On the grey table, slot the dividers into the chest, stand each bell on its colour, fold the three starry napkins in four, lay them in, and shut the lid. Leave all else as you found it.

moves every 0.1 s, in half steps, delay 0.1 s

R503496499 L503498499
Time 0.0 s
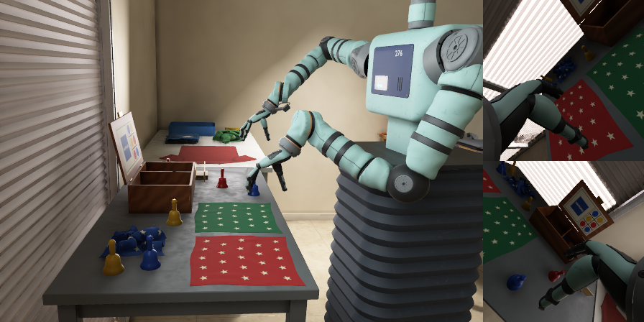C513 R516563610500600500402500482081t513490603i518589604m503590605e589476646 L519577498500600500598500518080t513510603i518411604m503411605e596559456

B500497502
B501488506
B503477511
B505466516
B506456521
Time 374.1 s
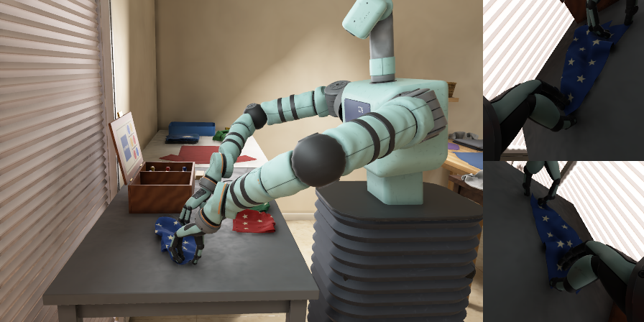C513 R468614515498600499420497439026t512520605i518559605m503559605e514539592 L470614466497600502595504470022t513478604i518443606m503443606e534535407

Rt500505500i500495500m500495500 Lt500496501i500506500m500506500
R502502501t500506500
Ri500495500m500495500 Lt500495500i500507500m500506500
Rt501506500i500495500m500495500 Lt500493499i500507499m500506499
Rt501506500i500495500m500495500 Lt500492499i500507499m500506499
Rt500507499i500495500m500495500 L500500500i500506500m500505500
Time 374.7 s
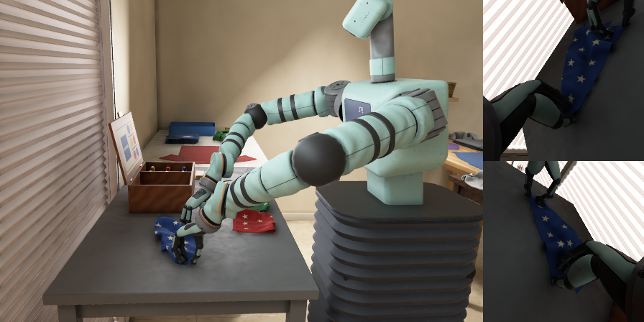C513 R468614515498600499420497439015t512525605i518552605m503552605e514539592 L470614466497600502595503470010t512474605i518452605m503451605e534535407

Rt500507499i500495500m500495500 L500500500t500494499i500505500m500505500
R502500501t500507499i500495500m500495500 Lt500495500i500505499m500505500
R502500501i500494500m500495500 Lt500495500i500506499m500505500
Rt500504500i500494500m500494500 L502502501t500495500m500505500
Rt500504500i500494499m500494500 L502502501t500493500m500505500
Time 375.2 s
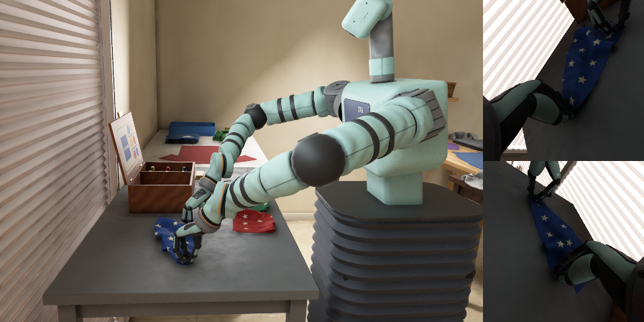C513 R468614515497600498420497439000t513534604i518544606m503544606e515540592 L469614466497600502595504470000t512469605i519459605m503458606e534535407

R502502501t500504500i500494498m500494499 L503502499t500492499
Rt500505500 L503502499t501488496i498505498m501505498
Rt500506500m500497500 Lt502481493i498511496m501507496
Rt501506498i499496499m500498499 Lt503475489i498515493m501509494
R502502501t502514494i498491496m501495497 Lm501509495
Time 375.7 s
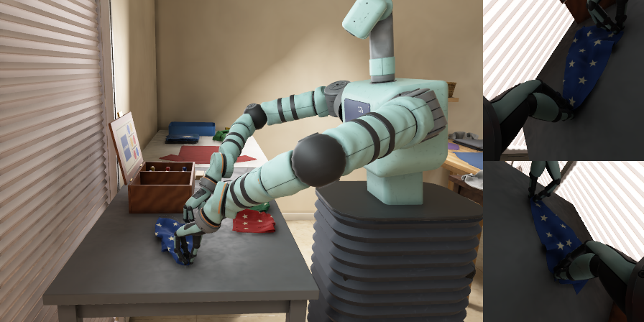C513 R468614515497600498420497439000t512535606i519542605m503539606e515540592 L470614466496600502595504469000t513468606i519458605m504460606e534535407

Rt503523491i497485493m501492496
Rt503523491i498486493m501492496 Li499515493
hold
hold
hold
Lt503475490
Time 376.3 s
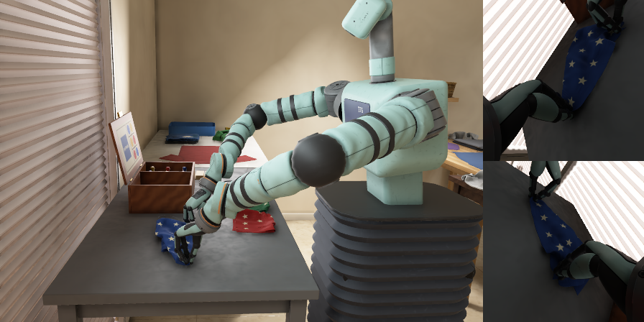C513 R468614515497600498420497439000t511541604i518539604m503537605e515540592 L470614466496600502595504470000t512467606i517458605m504461606e534535407

R502502501
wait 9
R502492501 L501494498
R501480503500502500500 L501482496498498499500
R499464502500504500500 L500464494498496499500
R500454500498506499500 L500452492500496500500
R501450498497506501500 L500450487499496502500
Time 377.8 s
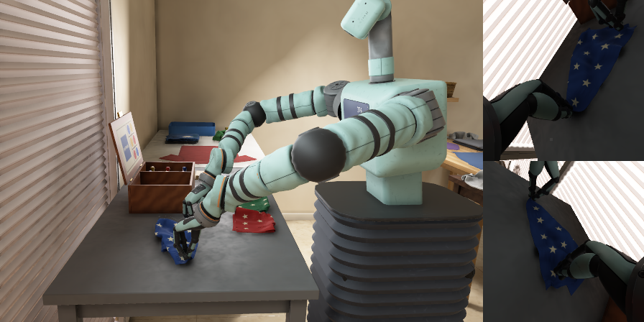C513 R468608515498600498419497442000t511542604i518539605m503537605e514536593 L469608464497600501596503472000t512463605i517458605m504463605e534530405

R498446493499506502500 L498448485499494502500
R495448490t501495501i500502501m501504500 L497450482500494500500
R494450486499504502500 L495450482500494500500
R493452483499504502500 L496450480499494502500
R493450483499504502500t501498500i499498499e491470482 L496450480e507466492
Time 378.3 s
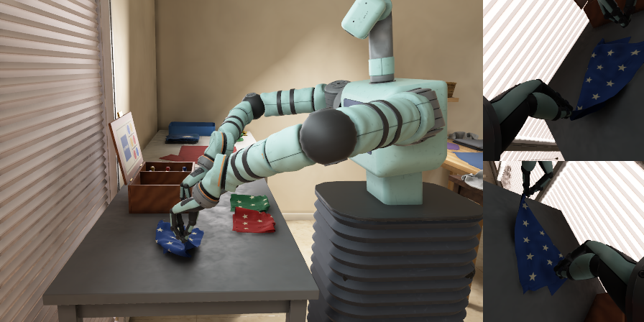C513 R466595512496600497416495446000t512540604i519543606m504540604e513529592 L468594459495600501597505477000t512463605i517458605m504463605e537522401

R495450484499504502500t500497500i500498499 L498452480499496502500e506466494
R495450484499504502500t500498500m499502501 L497450482501494503500
R494450486t500499500 L498450480501494503500
R494450486499502502500t500500499i500497500 L498450480499494502500
R495450484499504502500 L497450482
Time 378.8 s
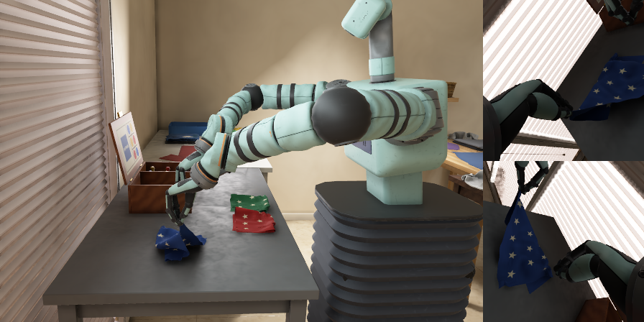C513 R463581507494600497415493448000t512540603i519543606m503540604e511521589 L466581453493600501598507482000t512463605i517458605m504463605e540513398

R496450486499504502500t500499500 L497450482500496500500
R498448487499504502500t500498500i500499500 L499450483499496502500
R498448485t499498500 L498448485499496502500
R498450485499502502500 L500450485500496500500
R498450487499504502500 L501450484499496502500
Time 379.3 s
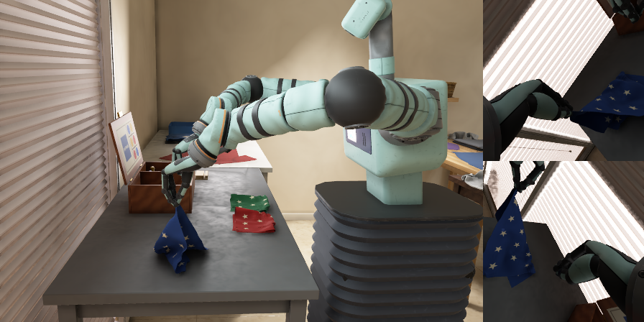C513 R462569503493600497413492451000t512540602i520542606m503539604e510515586 L465569449492600500599508485000t512463605i517458605m504463605e543507396

R498450487499504502500t499499500m499502501 L500450485
R500448485499504502500 L500448485499496502500
R500448487 L501448484e509476497
R498450487499502502500m499503501 L500448485499496502500e511476499
R500454487497504501500 L500452487e508480500
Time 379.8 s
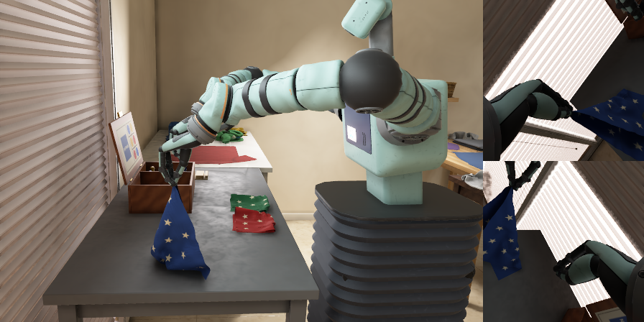C513 R461555499491600497412491454000t512540602i520542606m502539604e510507582 L465556444491600500599509488000t512463605i517458605m504463605e548501394

R501460490 L500460487499498502500
R500472494499502502500t499498500 L500470492
R499480496i501500500 L501480496500498500500
R502490501 L502488501
hold
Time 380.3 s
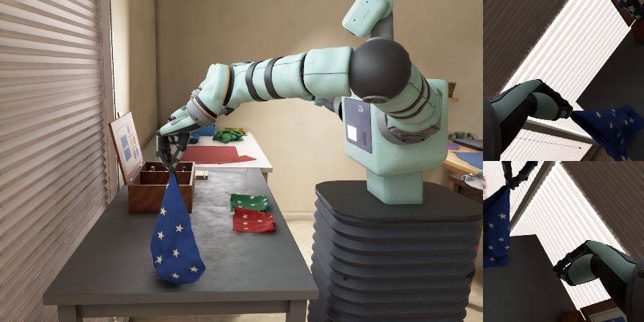C513 R460548496490599496411490456000t511539601i521542606m502541605e511502579 L464548441490599500599510490000t512463605i517458605m504463605e550497393

Ri499500500m500501501
R501496503t499499500
L502498501
Ri500499500
Ri500499500
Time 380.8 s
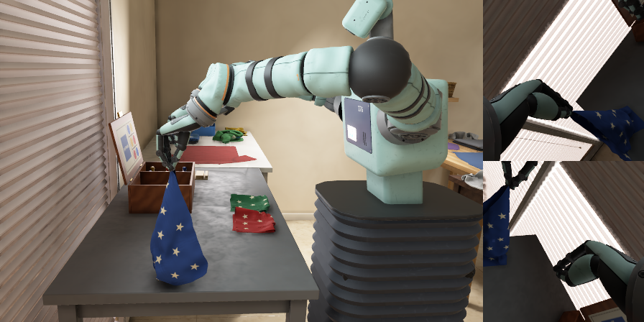C513 R460548496490599496411490456000t511539601i520543606m502542605e511502579 L464548441490599500599510490000t512463605i517458605m504463605e550497393

hold
hold
Ri499499500m501499500
Rt499500501
R503498503 L503496503
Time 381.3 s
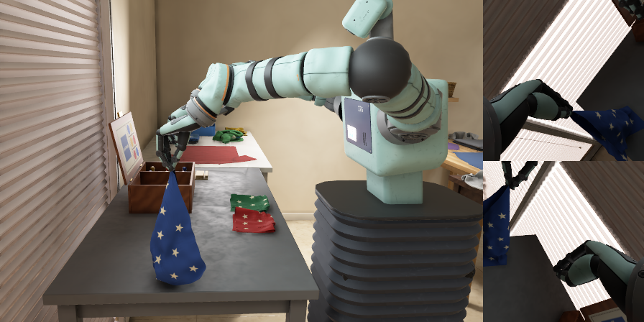C513 R460548496490599496411490456000t511538602i519542605m503541606e511502579 L464548441490599500599510490000t512463605i517458605m504463605e550497393

Rt499501500
hold
hold
hold
hold
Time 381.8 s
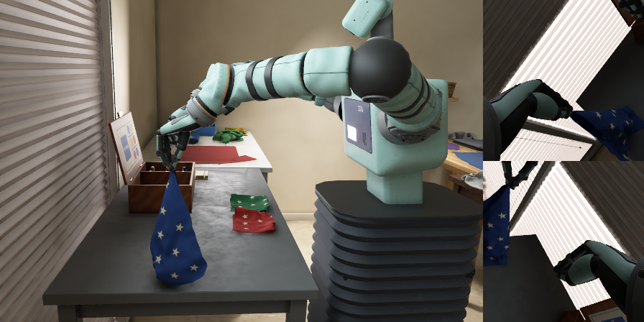C513 R460548496490599496411490456000t511538602i519542605m503542606e511502579 L464548441490599500599510490000t512463605i517458605m504463605e550497393

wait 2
Rm500500499
R507498504499498502500t499498501i500502501m500502500 L503494505
R517500507501492504500t499487502i501510502m499511501 L502488507501500503500
R530502511502484507500t499476502i501521502m498519501 L503482511
R542506513503478509500t500475501i501521501m500517500 L505478516499500504500
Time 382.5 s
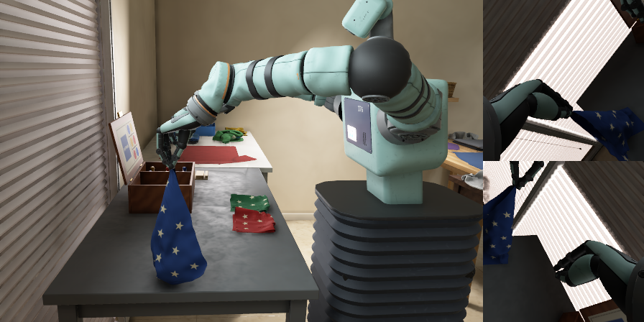C513 R463548497488599496413488452003t510532603i520547607m502548606e511503581 L464547442489599500599511490000t512463605i517458605m504463605e550497393

R548506515503476511500t501484500i500516499m501515499e507504538 L504474520499500504500
R552508516503474511500i498508498e509502538 L502472520501500504500
R553512512503474509500t501498500i498503499 L503472518501500504500
R551512505501476509500m501501500 L504472520501500504500
R547516496503476511500t501500500 L504474522501500504500
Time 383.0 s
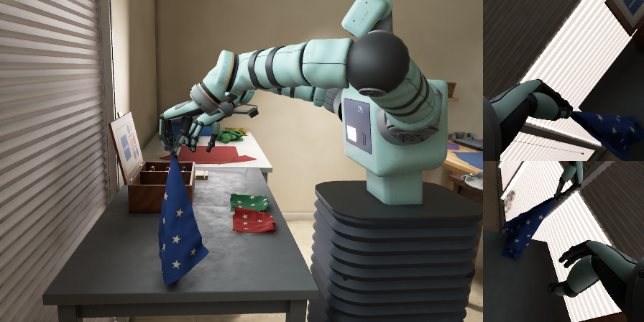C513 R476552500478598495429481432042t511512604i519566606m503566606e513504591 L465540447485599500598515490000t512463605i517458605m504463605e550495394

R543518490507476513500 L503474524501500504500
R538518485508476513500t502501500i499499499 L503478524501500504500
R533518481510478516500 L502480526501500504500
R530518476511478518500 L502482526501500504500
R532520472512478516500 L502484528498500506500
